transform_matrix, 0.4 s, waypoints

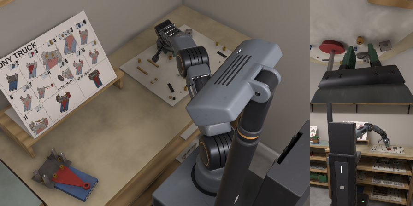R 593 -407 55, 10 -38 -92, 97 25 0, 34. Base. Camera -205 616 1186, 43 -49 -76, -75 -66 0
matrix: -0.234 0.967 0.099 0.593 0.890 0.254 -0.378 -0.407 -0.391 0.000 -0.921 0.055; gripper: 0.034
base: 0.000 0.000 0.000

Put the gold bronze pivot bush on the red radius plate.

matrix: -0.232 0.967 0.102 0.593 0.889 0.254 -0.381 -0.410 -0.394 0.002 -0.919 0.037
